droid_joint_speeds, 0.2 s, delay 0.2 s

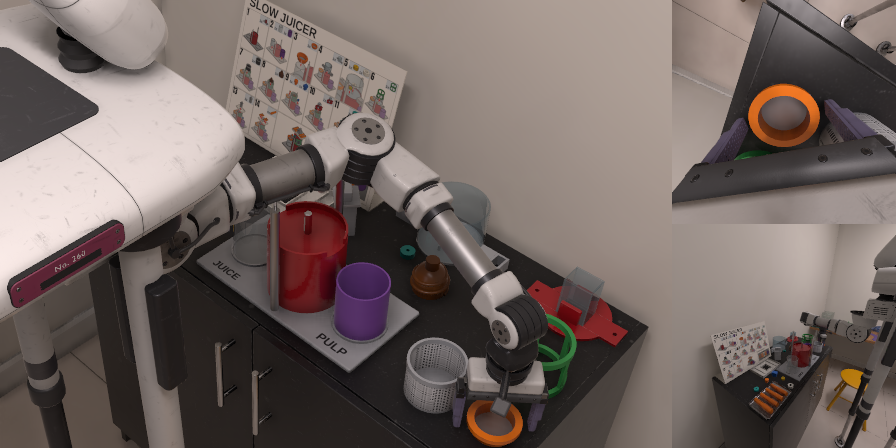R joints 8 91 107 95 90 73 37, 547 -429 24, 0 0 -100, -64 77 0, 108. Torso joints 671. Base. Camera -380 -844 1267, 58 48 -66, 67 -74 5

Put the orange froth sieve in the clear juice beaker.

[0.00, 0.00, 0.00, 0.00, 0.00, 0.00, 0.00, 0.25, 0.000, 0.000, 0.000, 0.00]
